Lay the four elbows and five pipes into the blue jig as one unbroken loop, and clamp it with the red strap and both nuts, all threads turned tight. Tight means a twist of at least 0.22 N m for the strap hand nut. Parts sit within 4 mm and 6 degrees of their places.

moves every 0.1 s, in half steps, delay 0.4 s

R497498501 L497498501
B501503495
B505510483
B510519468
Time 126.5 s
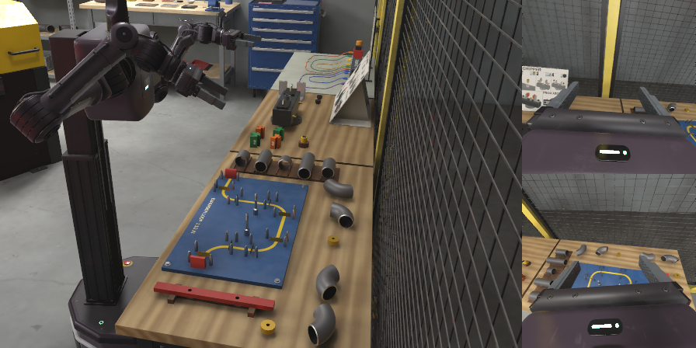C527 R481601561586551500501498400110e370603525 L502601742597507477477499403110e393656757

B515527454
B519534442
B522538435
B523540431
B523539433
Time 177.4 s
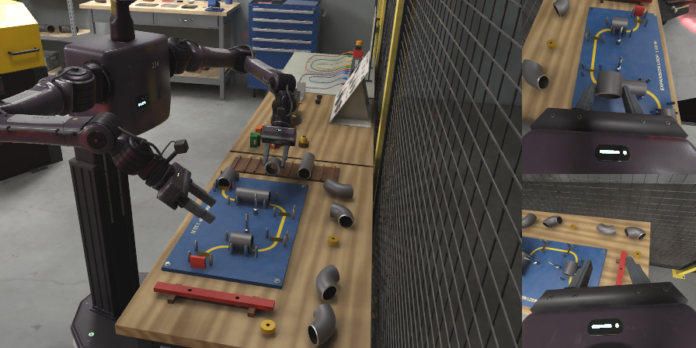C527 R478644488576564504506500400063e351598497 L517671605484571431402500522048e486612716

L491498486
L479498466
L466498444
L454498425
L447498413
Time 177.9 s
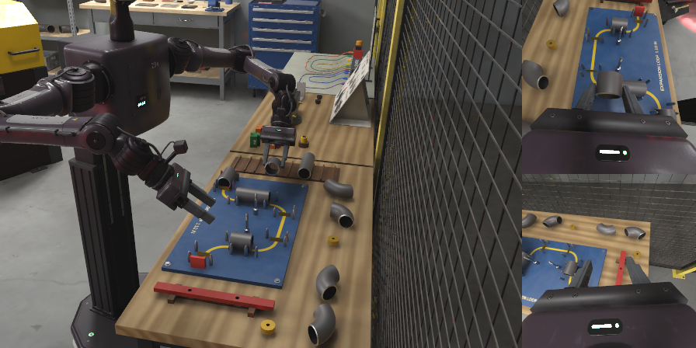C527 R478644488576564504506500400063e350598497 L517671605484571431402500522048e486612716

L446496411
L447496409
L447496409498498499500
L446496411
L446498411
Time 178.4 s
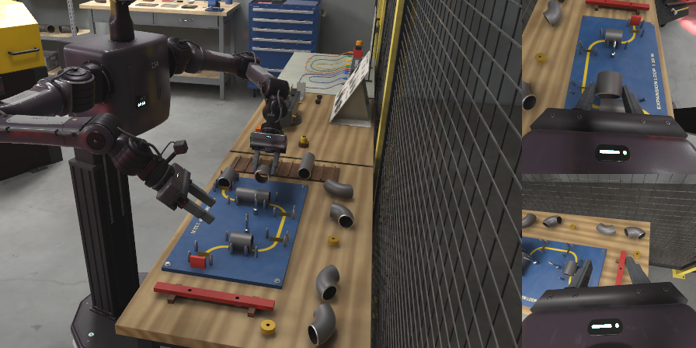C527 R478644488576564504506500400063e350598497 L507671588484571431402500522048e492617706

L446498411
L446496411
L446496411
L446498411
L446498413
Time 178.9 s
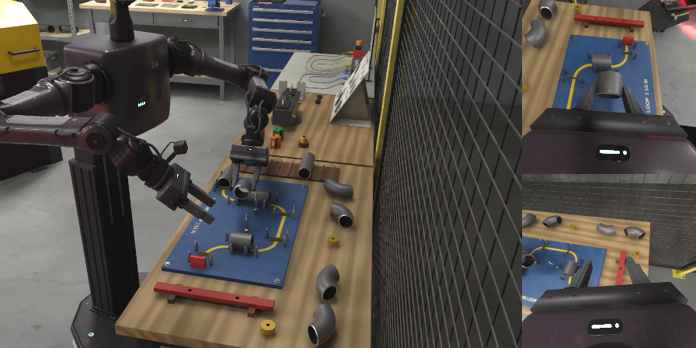C527 R478644488576564504506500400063e350598497 L492671562485571431402500521048e499624685

L447502413
L449512414498498499500
L453526422
L469544452
L487556482
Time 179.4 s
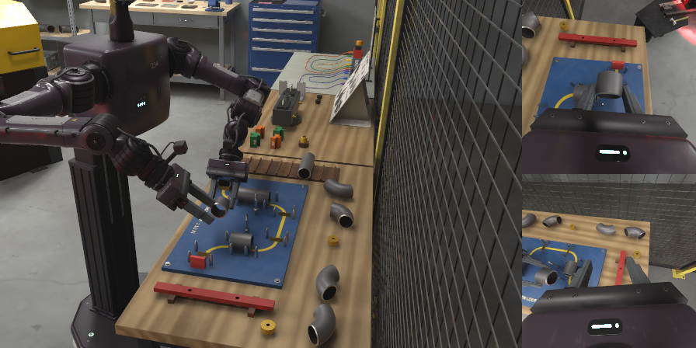C527 R478644488576564504506500400063e350598497 L477671537485571431402500521048e499628659

L499544502
L502526507
L500512504
hold
hold
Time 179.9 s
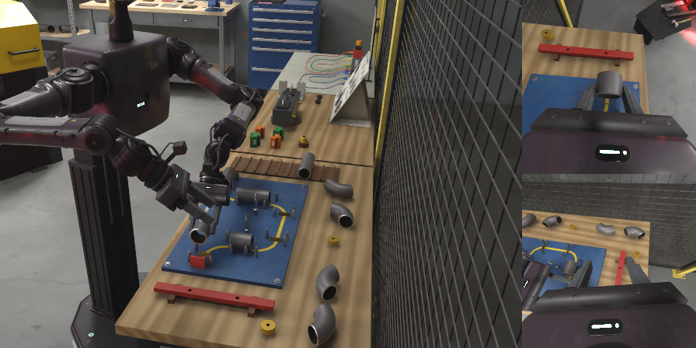C527 R478644487576564504506500400063e350598497 L467681520486571431402500521048e493631642

hold
L500498504
hold
hold
hold
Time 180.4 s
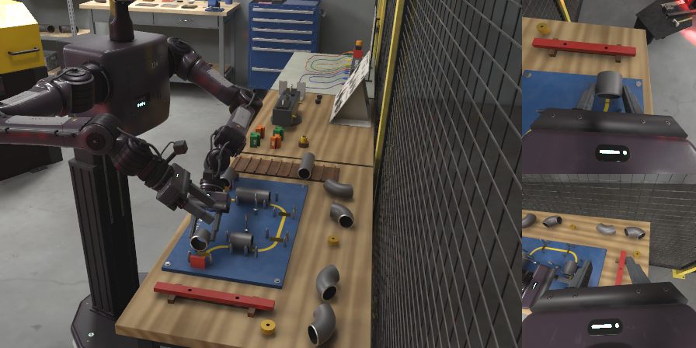C527 R478644488576564504506500400063e350598497 L467685520486571431402500521048e492633642

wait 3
L497500501500500500500
L497506503
L499516504
L501524503500500500500
L499526502
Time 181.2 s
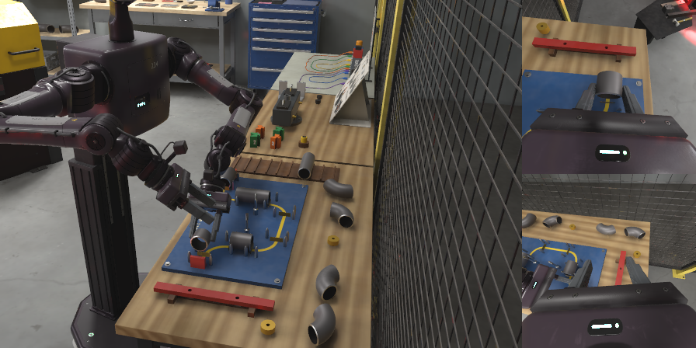C527 R478644488576564504506500400063e350598497 L467685520486571431402500521048e492633643

L499524504
L499520504
L499516504
L497514503
L499512502
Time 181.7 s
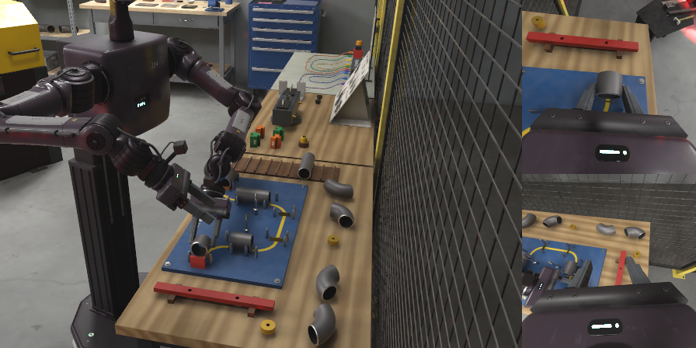C527 R478644488576564504506500400063e350598497 L467690520485571431402500521048e491635642

L499508502
hold
hold
hold
L499498504500500500515
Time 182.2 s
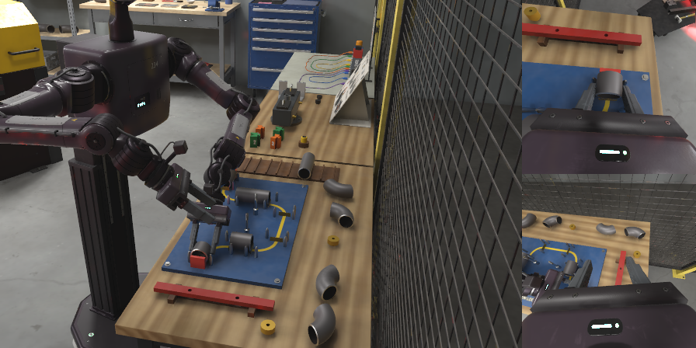C527 R478644488576564504506500400063e350598497 L467695520485571431402500521048e490636642

hold
hold
hold
hold
hold
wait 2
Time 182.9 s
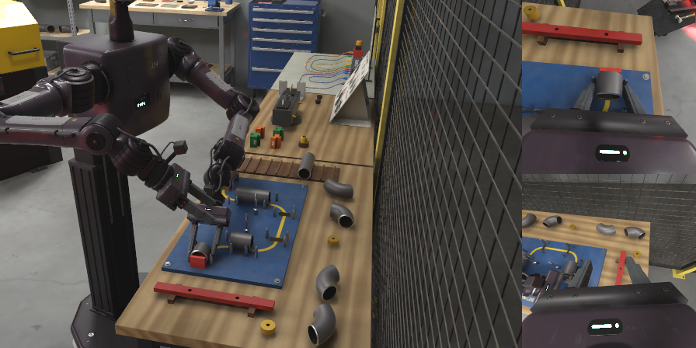C527 R478644488576564504506500400063e350598497 L467696520485571431402500521061e490637642

L499480502
L500458504
L505430510
L509412521500500500508
L525416546
L539434571
L550458588
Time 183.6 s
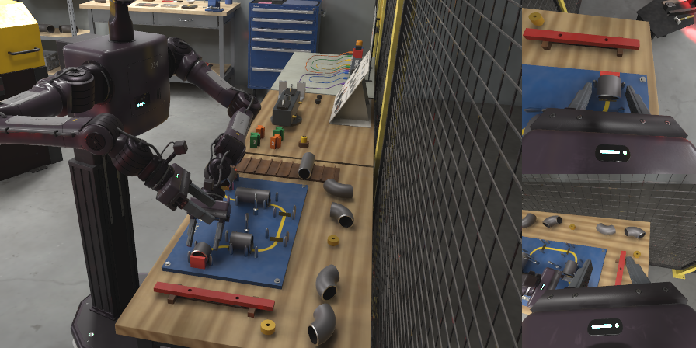C527 R478644488576564504506500400063e351598497 L467690520485571431402500521063e491635643

L553480595
L553494597
L553498597
L555500598500498500500
L555502598
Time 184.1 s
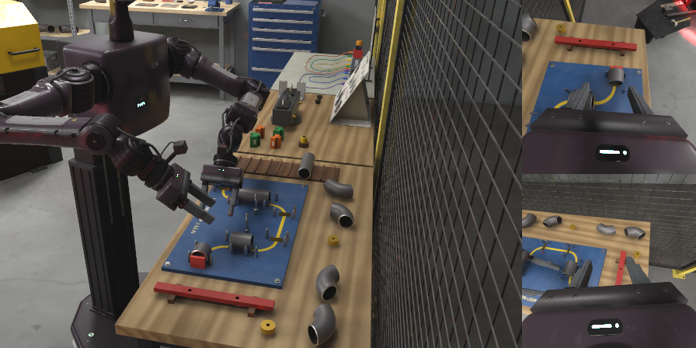C527 R478644488576564504506500400063e350598497 L477672536486571431402500520071e499628656

L552502599
L553502597499500502500
L555500598
L555502598
L555500596
